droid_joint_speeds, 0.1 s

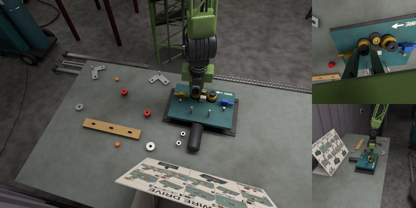R joints 9 50 113 1 17 -168, 789 -111 940, 0 0 -100, 37 93 0, 27. Torso joints 816. Base. Camera 1264 -305 1648, -54 3 -84, 20 97 -10

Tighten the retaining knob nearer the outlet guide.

[0.00, 0.00, 0.00, 0.00, 0.00, 1.30, 0.85, 0.000, 0.000, 0.000, 0.00]
